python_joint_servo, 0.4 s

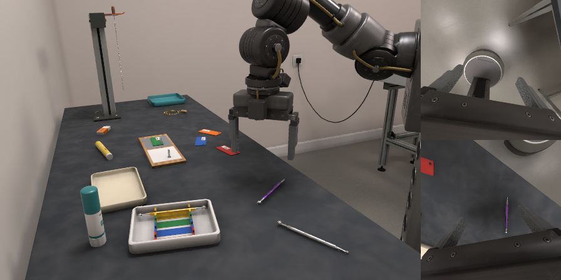R joints -28 134 16 114 -56 27 140, 438 -457 70, 0 0 -100, 0 100 0, 110. L joints 146 -2 -115 110 -43 44 -152, 387 -12 164, 0 0 -100, 0 -100 0, 110. Torso joints 540. Camera 1071 -266 330, -84 -41 -34, -43 90 -4
right.servo_j([-0.483, 2.343, 0.276, 1.995, -0.970, 0.468, 2.443])
right.gripper.move(0.110)
left.servo_j([2.551, -0.036, -2.012, 1.921, -0.744, 0.760, -2.648])
left.gripper.move(0.110)
torso.move(0.540)

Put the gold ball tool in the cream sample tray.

right.servo_j([-0.471, 2.349, 0.274, 1.990, -0.976, 0.483, 2.438])
left.servo_j([2.560, -0.035, -2.010, 1.911, -0.747, 0.776, -2.654])
torso.move(0.529)
